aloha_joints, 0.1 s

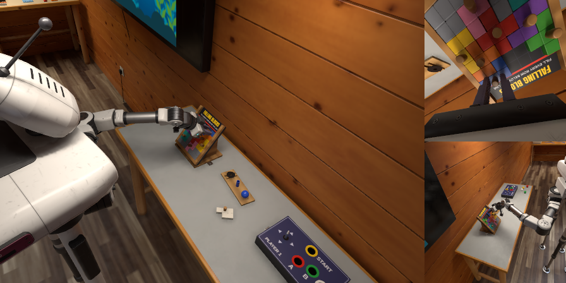R joints -70 90 84 116 118 53 -22, 839 52 165, 75 -19 -64, 43 87 25, 22. Torso joints 572. Base. Camera 38 -605 1006, 59 46 -66, 66 -74 8
[-1.219, 1.567, 1.474, 2.016, 2.061, 0.933, -0.377, 0.20, 0.572, 0.000, 0.000, 0.000]

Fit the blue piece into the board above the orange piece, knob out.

[-1.218, 1.567, 1.474, 2.015, 2.061, 0.933, -0.377, 0.25, 0.572, 0.000, 0.000, 0.000]
